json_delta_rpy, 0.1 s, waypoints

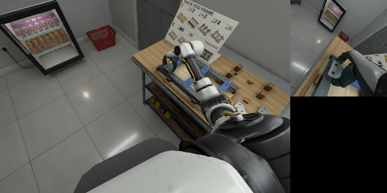R 537 -437 104, 3 1 -100, 98 21 3, 57, tips 15 9 125, 24 81 126, 6 81 125, -10 41 60, -22 41 54. Base. Head -26 57. Camera 55 -36 709, 48 -23 -84, -44 -90 0

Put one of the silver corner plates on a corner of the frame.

{"arm": {"position": {"x": -0.3, "y": 0.3, "z": -3.3}, "rotation": {"roll": -0.8, "pitch": 0.5, "yaw": 1.0}, "grip": 0.44, "thumb": {"thumb_x": 0.1, "thumb_y": 4.6, "thumb_z": 0.1}, "index": {"index_x": -0.1, "index_y": -2.3, "index_z": -0.1}, "middle": {"middle_x": -0.1, "middle_y": -3.1, "middle_z": -0.6}, "ring": {"ring_x": -0.2, "ring_y": 0.3, "ring_z": -0.1}, "little": {"little_x": 0.9, "little_y": -0.9, "little_z": 0.6}}, "head": {"pan": 0.0, "tilt": -0.2}}
